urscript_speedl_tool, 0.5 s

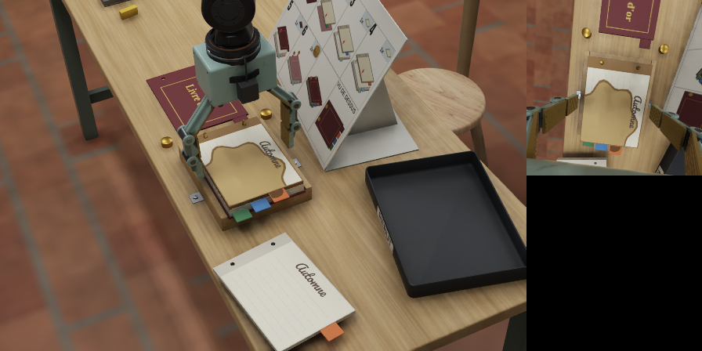R -90 1065 1195, 0 100 1, 91 -1 41, 164. Camera 1130, -3 68 73, 100 5 0

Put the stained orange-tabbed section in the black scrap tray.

speedl(in_tool([0.000, 0.000, 0.007, 0.00, -0.01, 0.00]), a=5)
rq_move(17)
